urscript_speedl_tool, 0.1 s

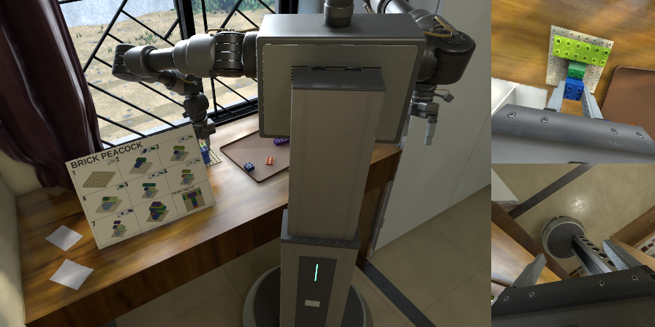R 538 707 990, -6 94 -35, 23 -32 -92, 110. L -216 853 1166, 0 100 0, 87 0 49, 31. Base. Camera 924, -3 63 78, 100 5 0

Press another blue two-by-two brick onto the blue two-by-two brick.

speedl(in_tool([0.000, 0.000, 0.000, 0.00, 0.00, 0.00]), a=5) # right
rq_move(0) # right
speedl(in_tool([-0.008, -0.008, 0.016, 0.00, 0.00, 0.00]), a=5) # left
rq_move(255) # left
set_base([0.000, 0.000, 0.00])
